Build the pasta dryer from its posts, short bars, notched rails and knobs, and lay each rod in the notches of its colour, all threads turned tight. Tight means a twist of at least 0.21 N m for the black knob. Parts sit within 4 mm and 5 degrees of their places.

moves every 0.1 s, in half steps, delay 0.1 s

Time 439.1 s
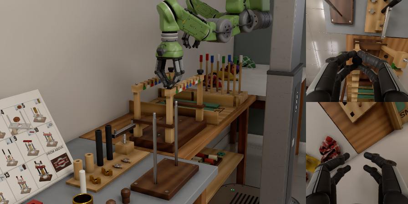C515 R558565816497600498411497455033t518475647i518525647m482524646r482475647e607525761 L514569572500600500416500554000t519507646i518492646m482494645r482509646e565527626

L502500499500566500500
hold
Li500500499
hold
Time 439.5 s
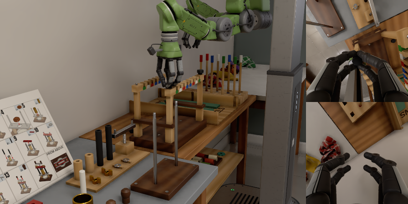C515 R558565816497600498411497455033t518475646i518525647m482524646r482475647e607525761 L514569572500600500443500582000t519508646i518492646m482493646r482509647e565526626

Lt500501500
hold
Lt500502501i500499501m500497501r500501500
Lt500506501i500495501m500493501r500505500
L503500500500496500500t500511501i500490501m500488501r500510500
L503500500500490500500t500511500i500489500m500488500r500510500
L502498499500466500500m500492500
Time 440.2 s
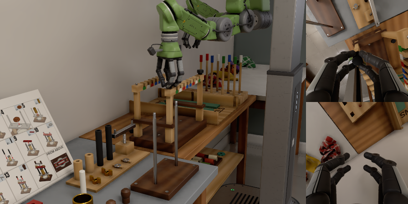C515 R558565816497600498411497455033t518475646i518525647m482524646r482475647e607525761 L514569572500600500442500581011t519514647i518487647m482487647r482513646e565526626

L502498499500430500500i500496500
L503498500500404500500
L503498500500396500500r500501500
L502500499500394500500
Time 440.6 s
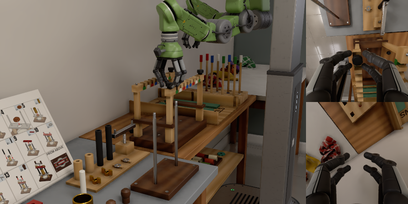C515 R558565816497600498411497455033t518475646i518525647m482524646r482475647e607525761 L514569572500600500412500548025t519520647i518480647m482480647r482520646e565529625

L502500499500394500500e498510497
L503498500500392500500e500500500
L503498500500392500500e501496502
L503500500500394500500e500498500
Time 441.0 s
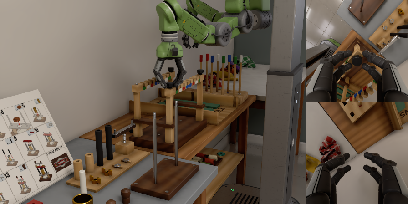C515 R558565816497600498411497455033t518475646i518525647m482524646r482475647e607524761 L514569572500600500404500473025t519520647i518480647m482480647r482520646e564531625

L503500500500394500500e499502498
L503500500500392500500e500502500
L502498499500392500500e500498500
L501498502501394502500e500496500
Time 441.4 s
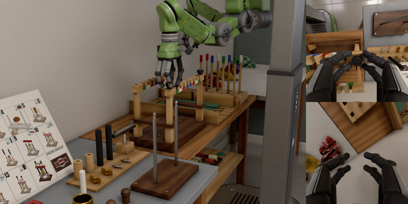C515 R558565816497600498411497455033t518475646i518525647m482524646r482475647e607525761 L515570572500600500443500418025t519520647i518480647m482480647r482520646e564531625

L503498500501394502500e500500500
L503500500500394500500e499502498
L502500499500394500500e499500498
L502498499500392500500e499498498
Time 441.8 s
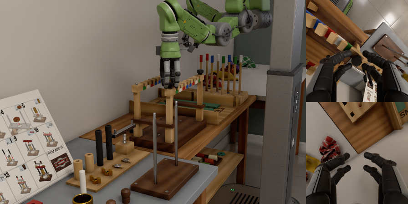C515 R558565816497600498411497455033t518475646i518525647m482524646r482475647e607525761 L514569572500600500526500403025t519520647i518480647m482480647r482521646e565531625

L503498500500392500500e499498498
L503500500500394500500e499500498
L503500500501394502500e499502498
L503498500501392502500t500498499i500502499m500502499r500498499e499498498
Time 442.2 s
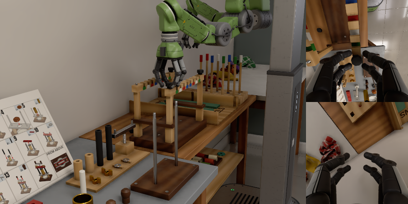C515 R558565816497600498411497455033t518475647i518525647m482524646r482475647e607524761 L514570572500600500586500450025t519520647i518480647m482480647r482521646e565531625

L503498500500392500500t500493498i500510497m500510497r500491497e499498498
L503498500500394500500t500495500i500505500m500504500r500496500e499500498
L503500500500394500500i500502501m500502501r500498501e499502498
L502498499500416500500t500496498i500506498m500507498r500493498
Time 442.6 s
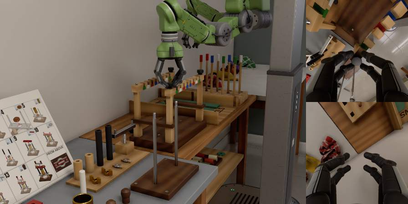C515 R558565816497600498411497455033t518475647i518525647m482524646r482475647e607525761 L514569572500600500597500525014t519515645i518486645m482486645r482515645e565531625

L502500499500458500500t500499501i500501501m500500501r500500501
L503500500501492502500t500497501i500503501m500503501r500497501
L503500500501504502500m500501502
L503498500500530500500t500495500i500504500m500504500r500496500
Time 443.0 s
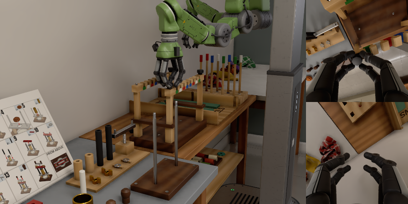C515 R558565816497600498411497455033t518475646i518525647m482524646r482475647e607525761 L514570572500600500581500559010t519513646i518487646m482487646r482514646e564532625

L503498500500570500500t500495500i500505500m500505500r500495500
L503498500500598500500t500495500i500501500m500505500r500495500
L503498500498606501500t500495500m500505500r500495500
L503500500498608501500t499496498i500508497m500507497r500493497e502492503
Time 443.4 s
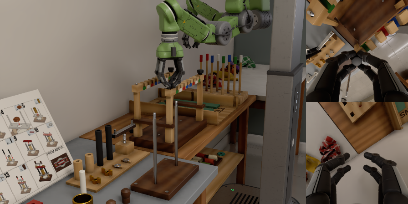C515 R558565816497600498411497455033t518475646i518525647m482524646r482475647e607525761 L514569572500600500598500520002t519507647i518490647m482492647r482509647e565529625

L503500500500610500500t499486492i500525488m500521488r500479488
L502498499500608500500t499477486i500537478m500533478r500467478e500496500
L502498499500608500500t499475484i500538474m500536474r500464475e500500500
L503498500498610501500e500502500
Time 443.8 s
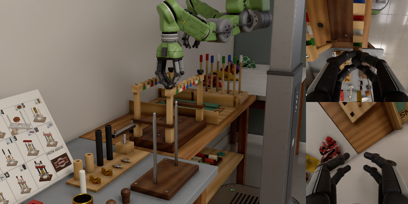C515 R558565816497600498411497455033t518475646i518525647m482524646r482475647e607525761 L514570572500600500583500444000t519504645i518493646m482495645r482506645e565528626

L503496500498610501500e501500502
L503496500500608500500e500498500
L502498499500608500500e500498500
L502498499498610501500e500500500
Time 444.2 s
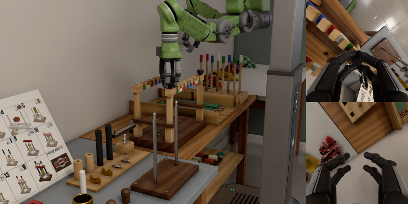C515 R558565816497600498411497455033t518475646i518525647m482524646r482475647e607525762 L514570572500600500518500402000t519503645i518494646m482496645r482505645e565528626

L503496500498610501500e501500502
L503496500500608500500e501500502
L503498500500608500500e500500500
L503498500500608500500e500502500
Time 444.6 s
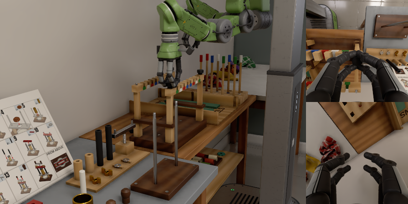C515 R558565816497600498411497455033t518475647i518525647m482524646r482475647e607525761 L514570572500600500443500418000t519503645i518494646m482496645r482505645e565528626

L503498500498610501500e500502500
L502498499498610501500e501502502
L502498499500610500500e500498500
L503498500500608500500e500498500
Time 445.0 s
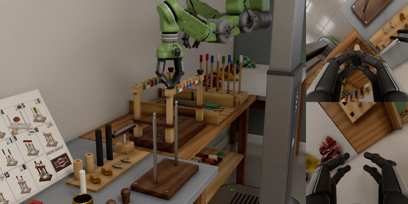C515 R558565816497600498411497455033t518475646i518525647m482524646r482475647e607525762 L514570572500600500401500483000t519503645i518494646m482496645r482505645e565528626

L503496500500608500500e501500502
L503496500500586500500
L502498499500544500500
hold
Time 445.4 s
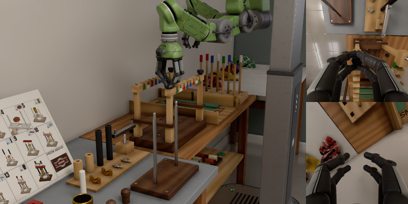C515 R558565816497600498411497455033t518475647i518525647m482524646r482475647e607525761 L514570572500600500413500549000t519503645i518494646m482496645r482505645e565528626

L503496500
hold
hold
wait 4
L503496500500544500500e501498502
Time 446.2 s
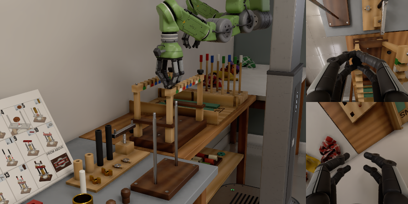C515 R558565816497600498411497455033t518475647i518525647m482524646r482475647e607525761 L514570572500600500418500558000t519503645i518494646m482496645r482505645e565527626

L503496500500582500500e501498502
L503496500500564500500
hold
L503496500501504502500
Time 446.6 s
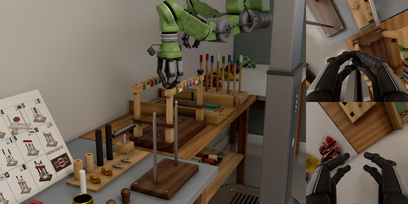C515 R558565816497600498411497455033t518475647i518525647m482524646r482475647e607525761 L514570572500600500446500584000t519503645i518493646m482496645r482506645e565527626

hold
hold
Lt499477485m500533476r500465476
Lt499486491i500526484m500523485r500475485
L503496500498498501500t499503498i500505495m500502496r500496496
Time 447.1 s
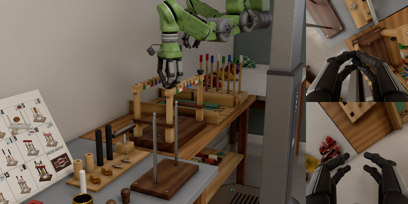C515 R558565816497600498411497455033t518475646i518525647m482524646r482475647e607525761 L514570572500600501447499585000t519503645i518493646m482496645r482506645e565527626

L503496500500494500500t499516501i500488500m500485501r500513501
L503496500500482500500t499516502i500486501m500484502r500514501
L502498499500466500500t499514502i500486502m500485502r500513502
L503500500500436500500t500506501m500493501
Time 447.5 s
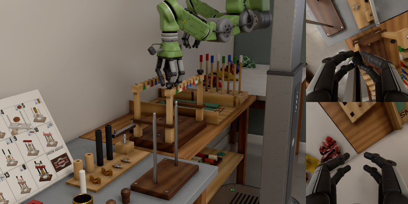C515 R558565816497600498411497455033t518475646i518525647m482524646r482475647e607525761 L514569572500600500439500579019t519518646i518483646m482484646r482517646e565527626

L503500500500410500500t500501500i500498500r500502500
L502498499500396500500
L502498499500392500500e498508497
L503500500500392500500
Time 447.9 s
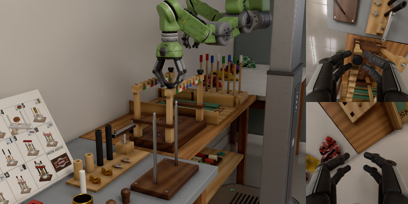C515 R558565816497600498411497455033t518475646i518525647m482524646r482475647e607525761 L514569572500600500403500526026t518521646i518479646m482480646r482520646e565530625

L503500500500392500500e499502498
L503498500501394502500e499498498
L503498500501394502500e499496498
L503500500500392500500e499498498
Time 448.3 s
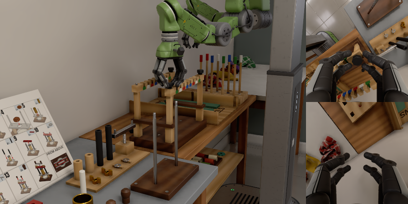C515 R558565816497600498411497455033t518475647i518525647m482524646r482475647e607524761 L514569572500600500409500459025t518521646i518479646m482480646r482520646e565531625

L502498499500392500500e499500498
L502498499500394500500e499498498
L503498500500392500500e499498498
L501498502500392500500e499498498
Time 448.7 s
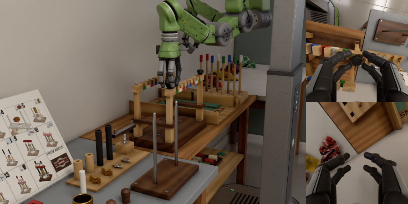C515 R558565816497600498411497455033t518475647i518525647m482524646r482475647e607524761 L514569572500600500474500403025t518521646i518479646m482480646r482520646e565531625

L503500500501394502500e499500498
L503498500501394502500e499498498
L503498500500392500500e499500498
L502500499500392500500e498500497
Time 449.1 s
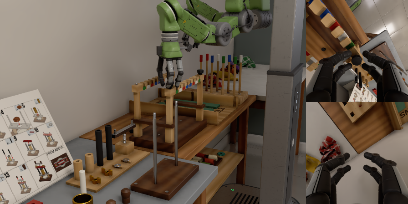C515 R558565816497600498411497455033t518475647i518525647m482524646r482475647e607524761 L515569572500600500550500413025t518521646i518479646m482480646r482520646e565531625

L502500499501392502500e498500497
L503498500501392502500e499500498
L503498500500392500500e499498498
L503498500500392500500e499498498
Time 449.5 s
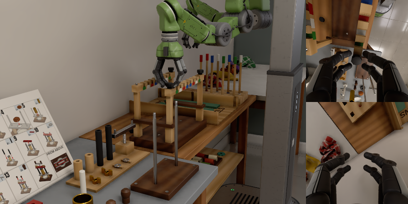C515 R558565816497600498411497455033t518475646i518525647m482524646r482475647e607524761 L514569572500600500597500474025t518521646i518479646m482480646r482520646e565531625

L503498500500394500500e499500498
L503500500501394502500e499502498
L502500499501392502500t500498500i500502500m500502500r500498500e499498498
L502498499500392500500t500498499i500503499m500504499r500496499e499498498
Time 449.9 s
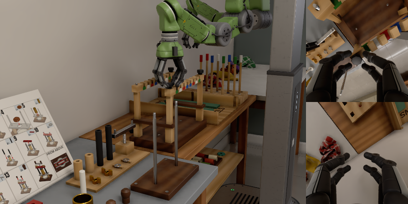C515 R558565816497600498411497455033t518475646i518525647m482524646r482475647e607524761 L514569572500600500587500550025t518520646i518479646m482480646r482520646e565531625

L503498500500392500500t500492497i500512496m500513496r500487496e499500498
L503500500500394500500t500496500i500503500m500503500r500497500e499504498
L503498500500400500500t500497500i500505499m500505499r500495499
L503498500500436500500t500490496i500514494m500515494r500486494
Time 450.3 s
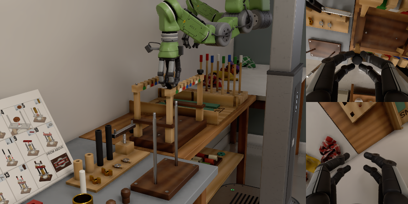C515 R558565816497600498411497455033t518475646i518525647m482524646r482475647e607525761 L514569572500600500527500596013t518515645i518486645m482487645r482513645e564531625

Lt500499502i500501502m500501502r500499502
L502498499501500502500t500500502i500494503m500499503r500502503
L503498500500514500500t500507503m500498504r500502504
L503500500498550501500m500503501r500497501
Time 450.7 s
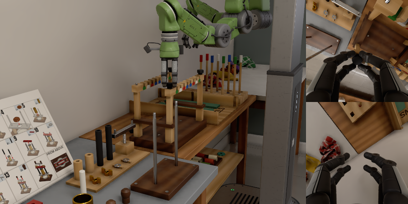C515 R558565816497600498411497455033t518475646i518525647m482524646r482475647e607525761 L514569572500600501510499600010t518512646i518487646m482490646r482510646e564532624

L503500500498586501500m500505500r500495500
L503500500500604500500t500498499i500501500m500504499
L503498500500606500500t500487495i500517494m500516492r500484492
L500498500500608500500t500498500i500501500m500503500r500497500
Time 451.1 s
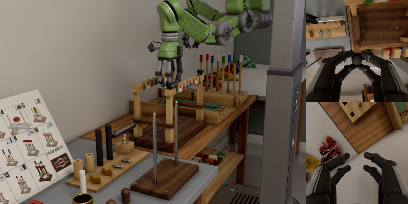C515 R558565816497600498411497455033t518475646i518525647m482524646r482475647e607525761 L515569572500600500565500576014t518515646i518485646m482493647r482507647e565530625

L502498499500608500500t500498501r500498500
L503498500500608500500t500496498i500509496m500513493r500486493e501496502
L503500500500608500500t500483491i500527486m500528482r500471482e500506500
L503500500500608500500t500476486i500537477m500538472r500461472e500506500
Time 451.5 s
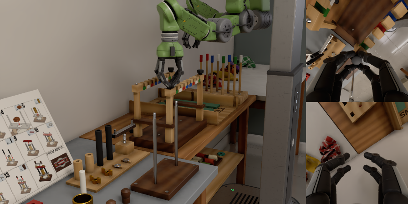C515 R558565816497600498411497455033t518475647i518525647m482524646r482475647e607525761 L515569572500600500600500507001t519508644i518491644m482495646r482506647e565527626

L502498499500608500500t500483491i500529483m500534477r500464476e500500500
L503498500500608500500e501498502
L503498500500608500500t499483490i500531480m500535474r500461472e501500502
L503498500500608500500t499504504i500499503m500499501r500497500e501500502
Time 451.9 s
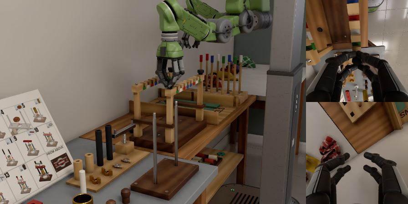C515 R558565816497600498411497455033t518475647i518525647m482524646r482475647e607525762 L514569572500600500576500435000t519503643i518493644m482497646r482507647e565528626

L503498500500608500500i500500503e501500502
L503500500500610500500t499502503e501500502
L503502500500610500500t499498501i500505500e501502502
L503500500500608500500t500491496i500516492m500516492r500480490e501502502
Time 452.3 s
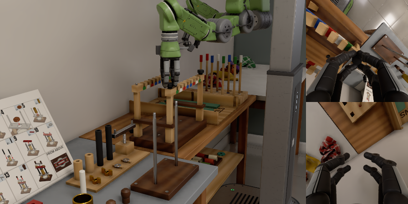C515 R558565816497600498411497455033t518475646i518525647m482524646r482475647e607525761 L514569572500600500507500400000t519505646i518491647m482495647r482508648e565527626

L503500500500608500500t500482489i500531481m500529481r500467479e501500502
L502500499498608501500t499477485i500539473m500535474r500459471e501502502
L502498499498608501500t499477485i500539473m500537473r500457470e501502502
L502498499500610500500m500534474r500459470e500502500
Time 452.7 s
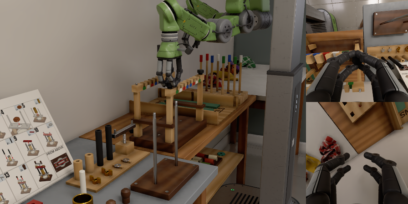C515 R558565816497600498411497455033t518475646i518525647m482524646r482475647e607525762 L514569572500600500435500424000t520500644i518492647m482499645r482508648e565528626

L502498499500610500500t499479486m500535474r500457469e500500500
L502500499500608500500i500539472m500533475r500458470e501500502
L502500499500608500500e501500502
L502500499500610500500m500535474r500457469e501500502
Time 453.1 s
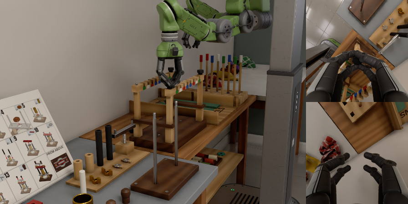C515 R558565816497600498411497455033t518475647i518525647m482524646r482475647e607525762 L514569572500600500400500492000t520500644i518492647m482499645r482508648e565528626

L502500499498602501500m500533475r500458470e501500502
L502500499498566501500m500535474r500457469
Lm500533475r500458470
Lm500535474r500457469
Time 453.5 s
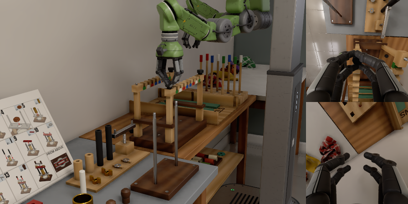C515 R558565816497600498411496455033t518475647i518525647m482524646r482475647e607525762 L514569572500600500413500549000t520500644i518492647m482500645r482508648e565527626

hold
L502500499500508500500
L502500499500546500500e500500500
L502500499500578500500e500498500
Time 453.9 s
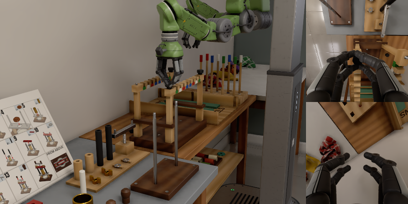C515 R558565816497600498411497455033t518475646i518525647m482524646r482475647e607525762 L514569572500600500416500554000t520500644i518492647m482500645r482508648e565527626

L502500499500560500500m500533475r500458470
L502500499500524500500m500535474r500457469
L503500500m500533474r500458469
hold
